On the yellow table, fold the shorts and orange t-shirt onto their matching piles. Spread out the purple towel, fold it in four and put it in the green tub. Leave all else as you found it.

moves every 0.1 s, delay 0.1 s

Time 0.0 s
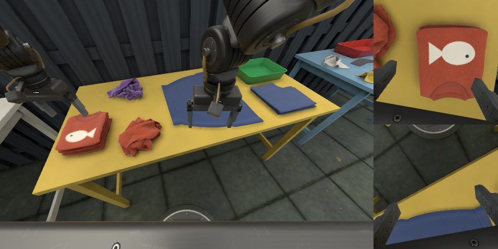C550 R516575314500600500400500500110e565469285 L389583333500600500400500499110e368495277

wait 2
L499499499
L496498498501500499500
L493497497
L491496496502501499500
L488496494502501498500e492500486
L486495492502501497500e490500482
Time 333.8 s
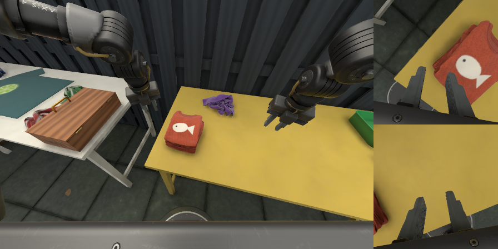C550 R582594329502599517588506453030e631510289 L459594352503598518596492529030e407501312

L500500500
hold
hold
hold
hold
B500500496
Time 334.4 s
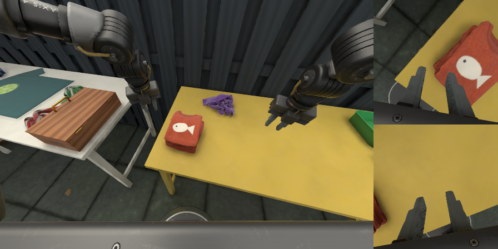C550 R582594329502599517589506454030e632509288 L459594352502598517596493528030e408501313

B501500489
B502500480
B502500472
R502500500 L502500500 B503500464
B504500457
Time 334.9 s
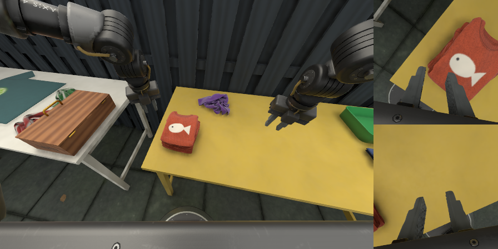C550 R582594329502599517588506454030e632509288 L459594352503598517596493528030e408501313

R501500499 B504500450
B504500444
L501500500 B505500438
R501500499 B506500433
B506500429
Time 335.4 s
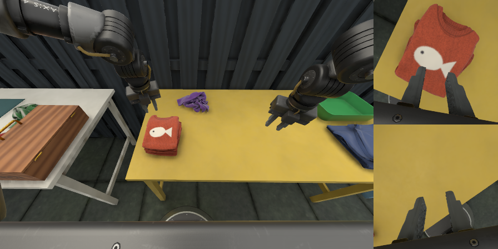C550 R583594329502599517588506454030e632510288 L460594352503598517596493528030e408501313

B506500423
B506499420
B506499418
B507499418
L500499500 B507499416
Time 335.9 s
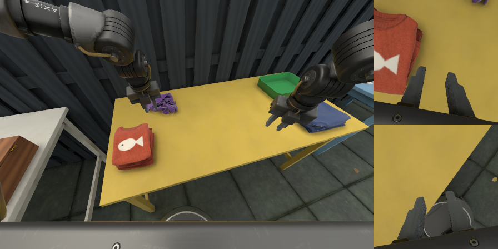C550 R583594329502599517588506454030e632510288 L460594352502598517596493528030e408501313

B507499415
B507499418
B507499419
B506499420
B506499425
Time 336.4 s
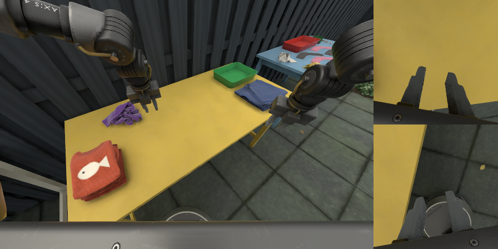C550 R583594329502599517588506454030e632510288 L460594352502598517596493528030e408501313

B506499428
B505499432
B505499437
L499500499 B505499443
B504499451
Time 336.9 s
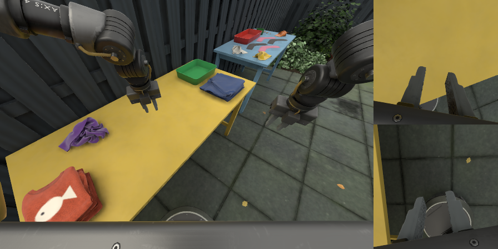C550 R583594329502599517588506454030e632510288 L460594352502598517596493528030e408501313

B503499457
R498499500 B502500464
B502500471
L499500499 B502500479
B501500487
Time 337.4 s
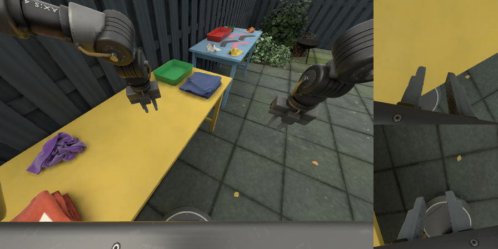C550 R582594329502599517588506454030e632510288 L460594352502598517596493528030e408501313

R499500501 L498500500 B501500495
B509500499
B523500501
B538500502
B549500503
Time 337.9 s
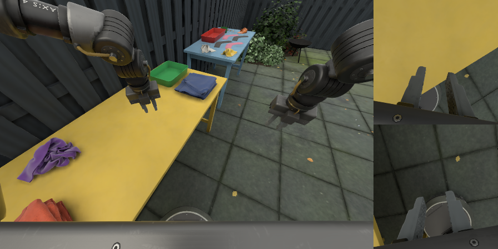C549 R582593330502598518588506454030e632510291 L459593353503598518596492528030e408501315

B557500503
B559500503
B555500502
B548500501
B536500501
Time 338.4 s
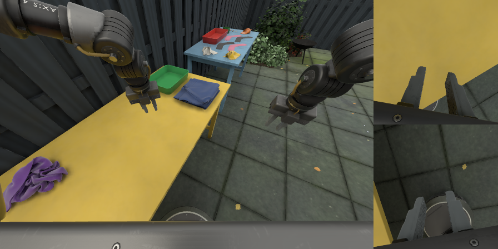C550 R582594329502599517588506454030e632509288 L459594352502599517596493528030e408501312

B522500501
B508500502
B501500505
B500500512
B502500521
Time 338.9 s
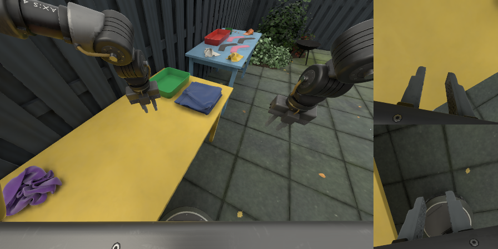C550 R582594329502599517588506454030e631510288 L459594352502598517596493528030e408501312

R499501504 L499502503 B503500531
L498502503 B503500539
R498500501 B504500548
B505500555
B505500561
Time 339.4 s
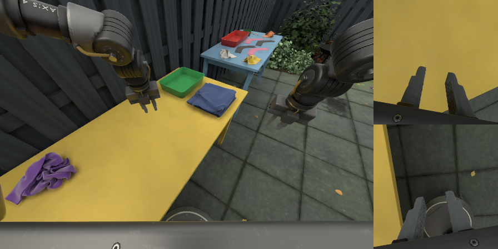C550 R582594329502599517588506454030e631509288 L459594352502598517596493528030e407501312

R499500501 L499500500 B506501567
B507501572
B507501577
B507501580
B507501582
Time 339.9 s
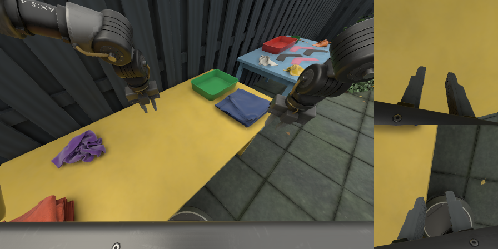C550 R582594329502599517588506454030e631509288 L459594352502598517596493528030e407501312

B507501584
B507501582
B508501583
B508501581
B507501579
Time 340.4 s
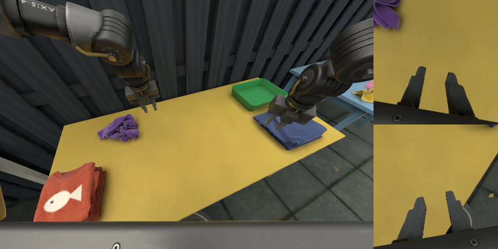C550 R582594329502599517588506454030e631509289 L459594352502598517596493528030e407501312

B507501578
B506501573
B506501566
B505501562
B505501554
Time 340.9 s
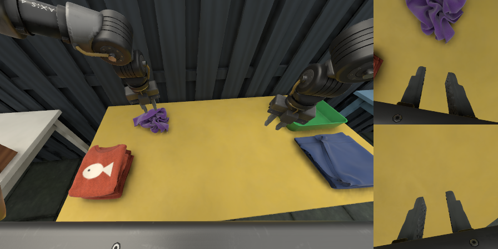C550 R582594329502599517588506454030e631509289 L459594352503598517596493528030e407501312

B504501548
B504500541
R501500499 L501500500 B503500533
B502500525
B501500516
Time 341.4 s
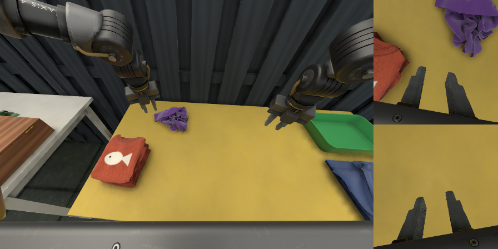C550 R582594329502599517588506454030e632509289 L459594352503598517596492528030e408501312

R501500498 L502499499 B500500507
hold
R501499499
L500500500
hold
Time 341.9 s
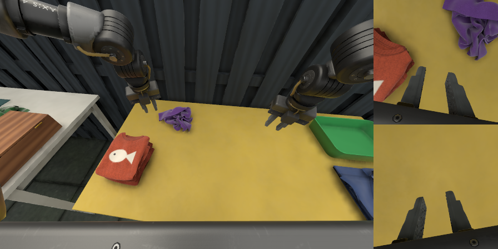C550 R582594329502599517588506454030e631510289 L459594352502598517596493528030e408501313

hold
hold
hold
L500500502500498500504
L499501505500495499500
L498503509500491499500
